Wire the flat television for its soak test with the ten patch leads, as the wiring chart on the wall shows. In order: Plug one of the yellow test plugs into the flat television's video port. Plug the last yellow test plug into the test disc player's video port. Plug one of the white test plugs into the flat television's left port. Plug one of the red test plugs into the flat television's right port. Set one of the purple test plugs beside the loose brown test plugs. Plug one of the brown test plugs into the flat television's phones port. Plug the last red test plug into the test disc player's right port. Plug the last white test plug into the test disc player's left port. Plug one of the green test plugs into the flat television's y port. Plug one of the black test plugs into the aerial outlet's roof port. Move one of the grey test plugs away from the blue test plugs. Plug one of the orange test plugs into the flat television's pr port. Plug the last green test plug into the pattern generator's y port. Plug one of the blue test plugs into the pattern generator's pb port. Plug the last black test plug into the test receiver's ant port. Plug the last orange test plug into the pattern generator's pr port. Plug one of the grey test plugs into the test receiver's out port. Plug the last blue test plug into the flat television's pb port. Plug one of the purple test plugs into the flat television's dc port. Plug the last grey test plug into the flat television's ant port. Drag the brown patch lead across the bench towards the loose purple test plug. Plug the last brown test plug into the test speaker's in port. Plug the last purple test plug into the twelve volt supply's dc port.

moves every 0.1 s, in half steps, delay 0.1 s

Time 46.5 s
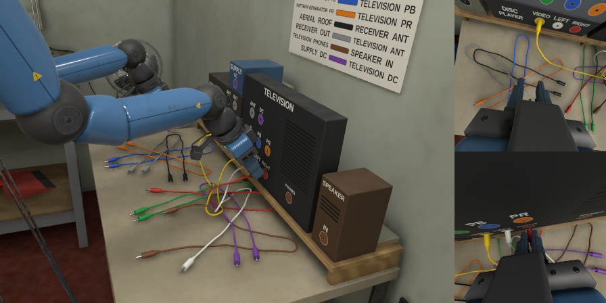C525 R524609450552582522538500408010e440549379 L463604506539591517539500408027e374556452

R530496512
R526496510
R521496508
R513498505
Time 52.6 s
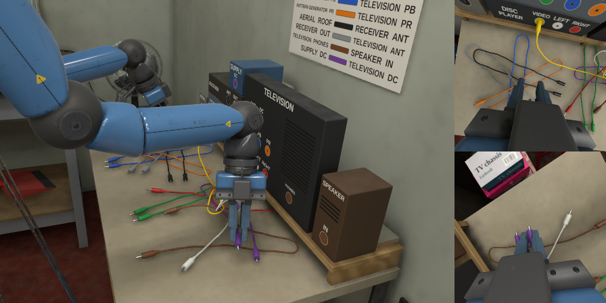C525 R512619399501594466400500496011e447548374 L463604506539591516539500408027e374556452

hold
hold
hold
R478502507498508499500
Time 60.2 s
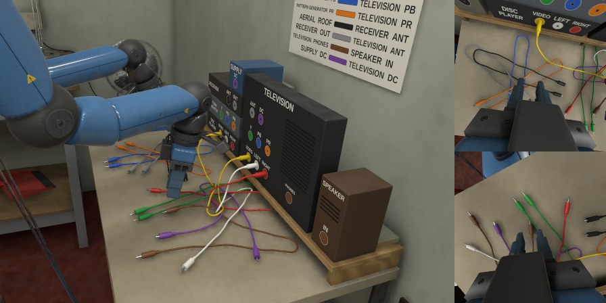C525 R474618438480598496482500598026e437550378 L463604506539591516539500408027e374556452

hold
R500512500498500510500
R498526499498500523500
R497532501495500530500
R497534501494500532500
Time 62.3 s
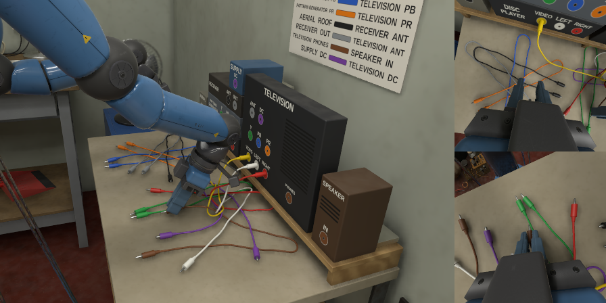C525 R473630438451587492482499598010e456536394 L463605505537591519545500411027e374556451

R499496497500500496500 L497508469497442503500
R499484497502502490500 L497508473497450501500
R499472497503502486500 L496506477499460502500
R499466497502504484500 L495506479497464501500
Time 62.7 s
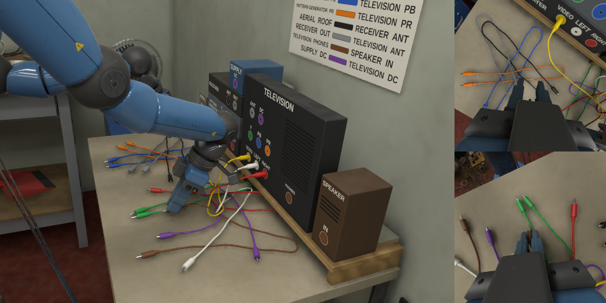C525 R474628438454589492483500599010e452540390 L463607499526592530576500435027e373556451

R505460493501520485500 L497508475497454501500
R518454488500542489500 L496510466497442501500
R528462483500560496500 L495512462496438500500
R531476482500568504500 L496512460496436500500
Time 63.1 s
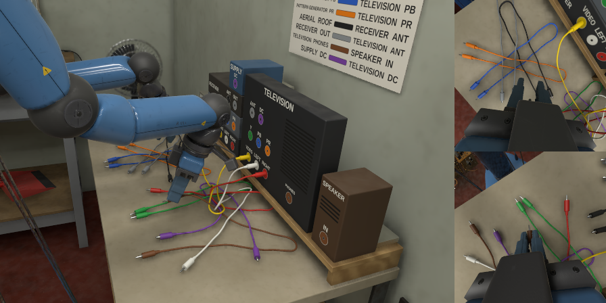C525 R475620437464593500499500600010e443548380 L462609493513592536594500466027e377556452

R532484483503570510500 L497512458496434500500
R536486484505568510500 L497510458496434500500
R537486482505568508500 L494510459496434500500
R537484482506570507500 L495512457496434499500
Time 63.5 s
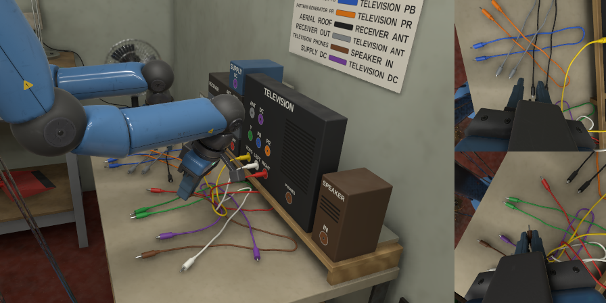C525 R483615433464591521549500587010e441551372 L461611484495593535599500515027e385556453

R537484482506570507500 L495512457496434499500
R537486482507568505500 L496510455496436499500
R540486481509568504500 L498510456496436499500
R542486480509568504500 L498510456497434497500
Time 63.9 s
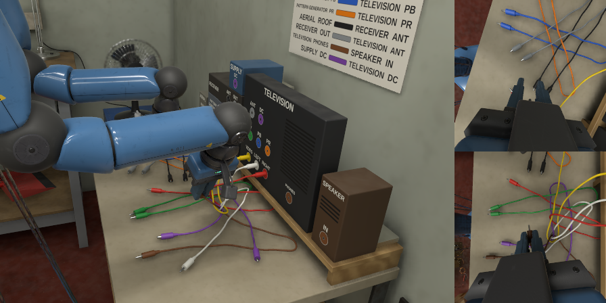C525 R491612429477588541587500550010e436553364 L460614475480594527580500560027e392554453

R542484480509568504500 L500510455497434497500
R542484480510570502500 L499512457497436497500
R543486478509570499500 L499510463499446497500
R544486474510568497500 L500506472499460497500
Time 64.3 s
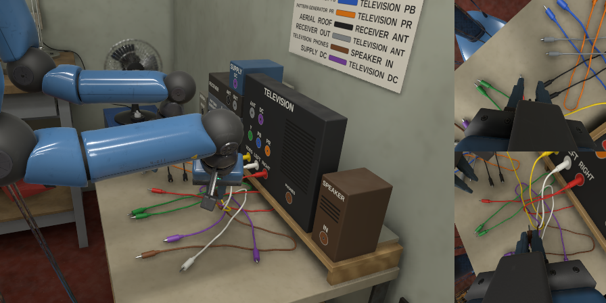C525 R501609425500584554600500499010e428555358 L460617465472595512541500591027e397553453

R544484474510568495500 L500502483499476497500
R545484472508570495500
R543484472507570494500 L498500499500498500500
R543484472507570494500
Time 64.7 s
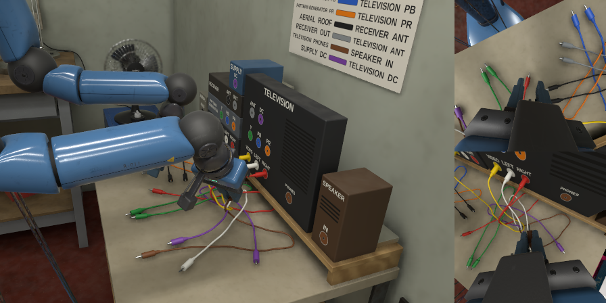C525 R511606419531580552586500448010e420556354 L460617461471596506522500598027e397553453

R549488472507568494500 L500500500
R559492475505564493500
R559498491503546493500
R555506506501524496500
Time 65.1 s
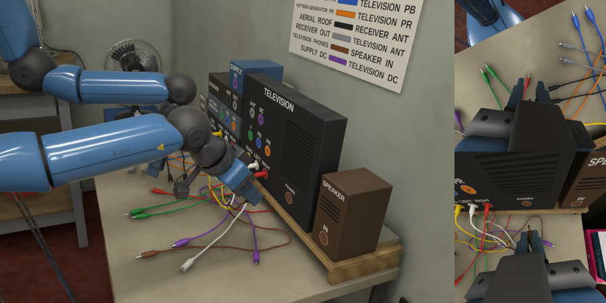C525 R522603413557575532549500413010e419556354 L460617461471596506521500598027e397553453

R537508510500510500500
hold
hold
hold
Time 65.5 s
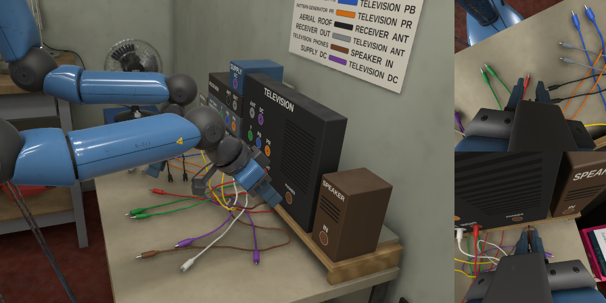C525 R530604414562574526539500408010e425556358 L460617461471596506522500598027e397553453

hold
R500500500
hold
hold
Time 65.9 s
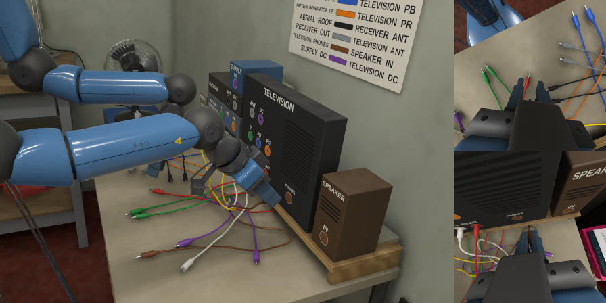C525 R530604414562574526539500408010e425556358 L460617461471596506522500598027e397553453

R502510516501500498500 L503514499502504511500
R504518529 L506528496505508521500
R506520530 L508532495507508526500
R505518526 L508534495508508529500
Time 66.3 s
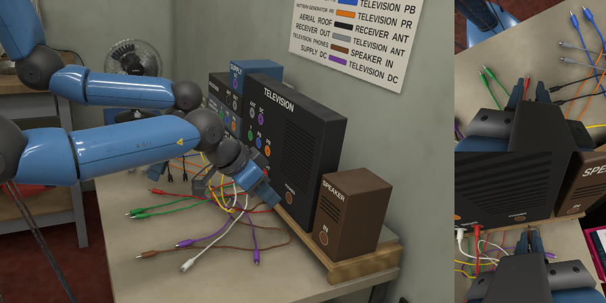C525 R530606417562574526539500408010e427555359 L460621461464593509524500597027e403551453

R508514524503500499500 L508534495507508526500
R512508520 L506532496506506517500
R516504515500500500500 L501528496505504510500
R517500511 L498516499
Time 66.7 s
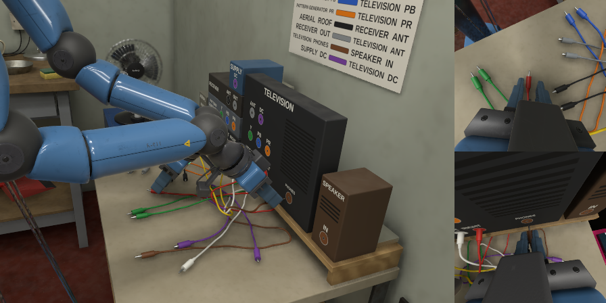C525 R532610422563573527539501408010e430555362 L462628460447584516530500596027e421543451

R516500508 L500504500499500502473
R519498507
R524498509501500498500 L500500500
R525496512
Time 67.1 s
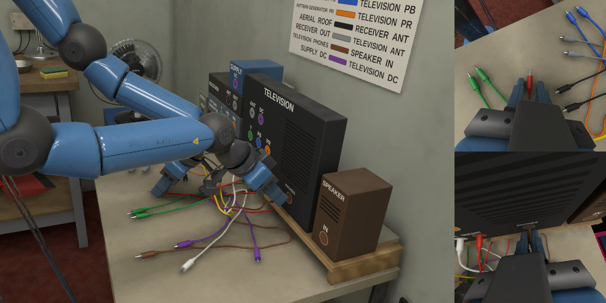C525 R535610424562574526539500408010e434554364 L462630459445582517530500595023e427539451

R529496513
R526496510
R521496508
R513498505
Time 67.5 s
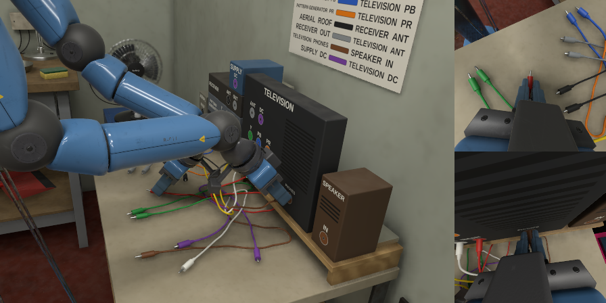C525 R537610425561575526539500408010e436553366 L461630459446582517530500595011e426540451

R506498502 L504500501500500500500
R504498501501500496500 L503488503498502493500
L501472503495502485500
L497464503494502483500
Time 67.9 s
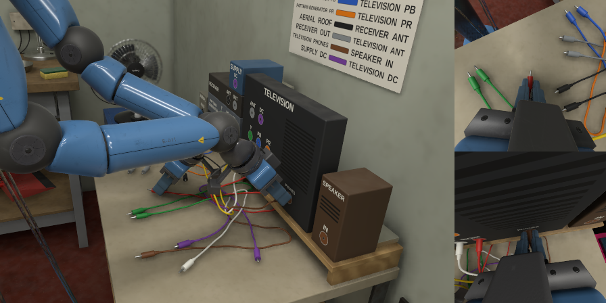C525 R537610425562574526539500408010e435553365 L462629460448583517531500595011e422542451

L501460513493518484500
L511456528494542487500
L518462537497558492500
L520474542500568500500
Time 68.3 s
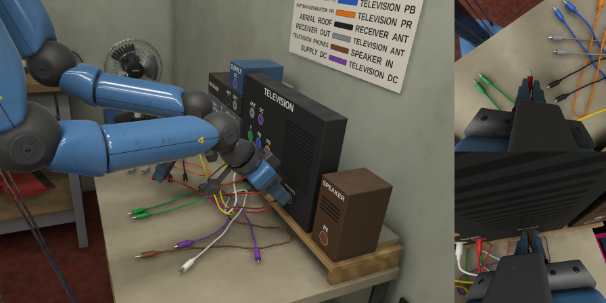C525 R537610425562574526539500408010e435553365 L463620463461590519545500589011e408550452

L521482545505572504500
L522486543505570504500
L524486544506570502500
L524486544506572502500
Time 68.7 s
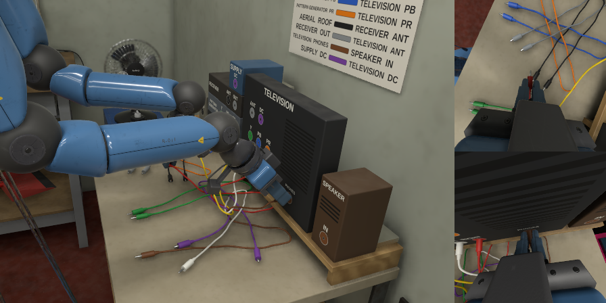C525 R537610425562574526539500408010e435553365 L467616472475589537584500554011e403552451

L525486542506572502500
L525486540506570500500
L526486538507570498500
L526486538507572498500
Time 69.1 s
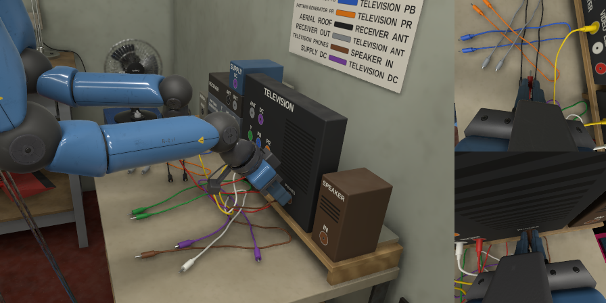C525 R537610425562574526539500408010e435553365 L473612481498587548600500503010e394554452

L526486538507572498500
L528486534505570498500
L526486532505570498500
L526486532506572496500
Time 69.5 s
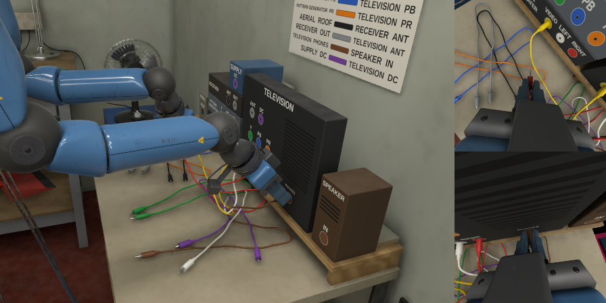C525 R537610425562574526539500408010e435553365 L478609489526585545587500451010e384556453

L530488533504570495500
L538490536504566495500
L546498535503550497500
L549508528501528498500
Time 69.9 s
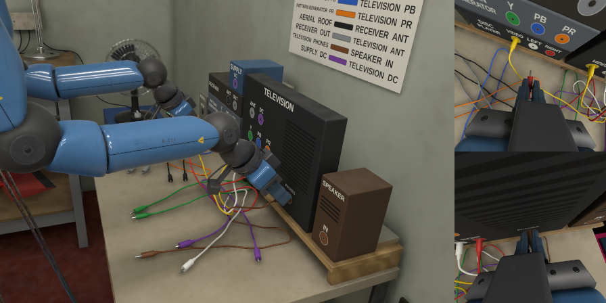C525 R537610425562574526539500408010e435553365 L485607497549583528550500414010e381556454

L537508516
L517504506
hold
hold
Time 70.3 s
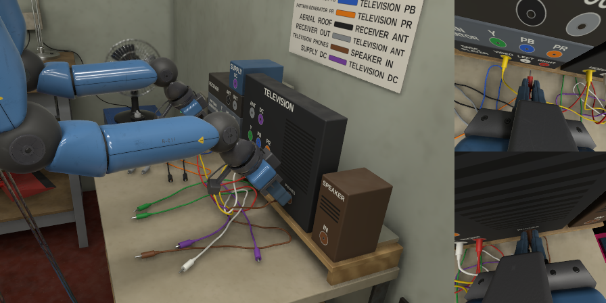C525 R537610425562574526539500408010e435553365 L493608501553582522539500408010e388555457

hold
hold
hold
R504498501501500498511 L513510490501506498500
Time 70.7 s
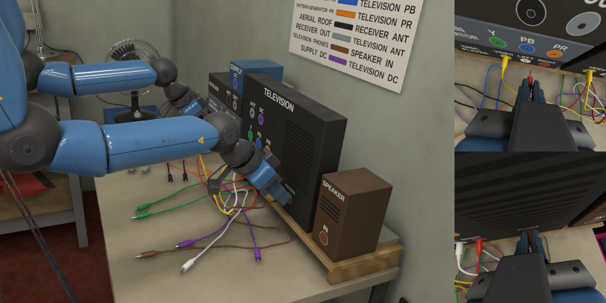C525 R537610425562574526539500408010e435553365 L493608501553582522539500408010e388555457

L524520481501512496500
L529524479501512496500
L531522482501512496500
L530514490
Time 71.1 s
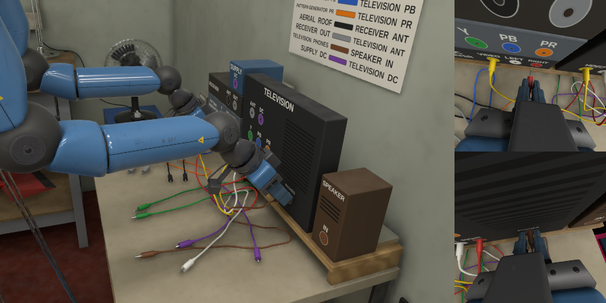C525 R537609425563573526539500408021e435553365 L498612497556581519532500405010e390555458

L524506499501504498500
L521500506
R500498500 L519500507
R489486496 L521496508
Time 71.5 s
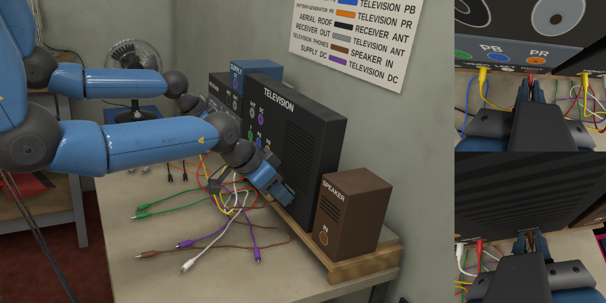C525 R537609425563573526539500408021e435553365 L503614497557580517529500404011e395554459

R474474490 L528494511
R458468482499500502500 L532494512
R444468474499500504505 L539492515
R432482470495500513500 L539492515
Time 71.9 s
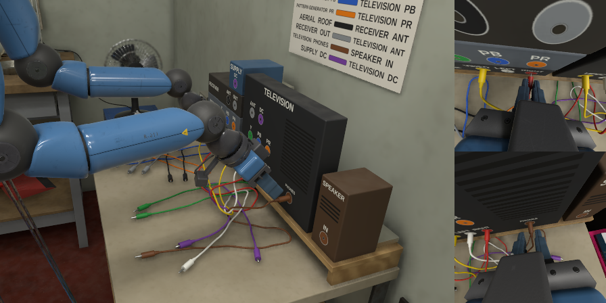C525 R529603422563573526539500408021e430555362 L503614497554582517530500404011e398552460

R426498469491500524500 L535492514
R424506469488500530500 L526494510
R424508469486498531500 L517496506
R439508474488498525500
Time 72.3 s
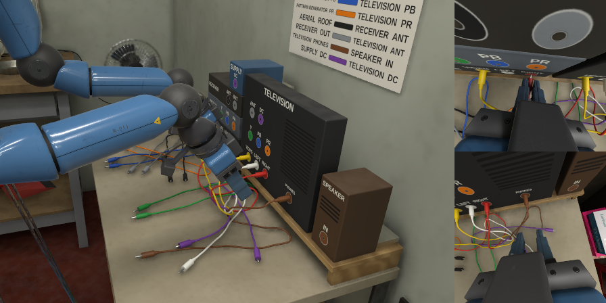C525 R512601414549585521539500408026e420556355 L504614498555582517530500405011e399552461

R458506482493500519500 L518496505
R478504490496500511500
hold
hold
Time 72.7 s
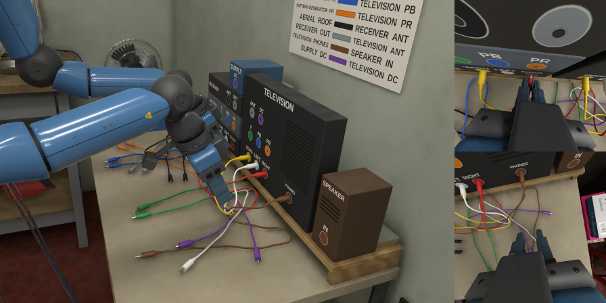C525 R503601411539590517539500408026e417556353 L504614498556581517530500405011e398553460

hold
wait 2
R506504502
R507504503
hold
